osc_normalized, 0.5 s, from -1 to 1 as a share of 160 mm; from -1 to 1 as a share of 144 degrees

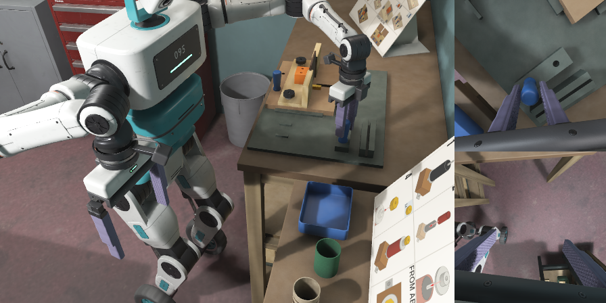R 346 -448 1101, 0 0 -100, 0 -100 0, 128. L 550 199 928, 0 0 -100, 30 95 0, 36. Base. Camera 775 -795 1707, -41 64 -65, 87 48 -7

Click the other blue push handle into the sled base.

[0.000, 0.000, 0.000, 0.000, 0.000, 0.000, -1.00, -0.007, 0.004, 0.163, 0.000, 0.000, 0.000, 0.99, 0.000, 0.000, 0.000]
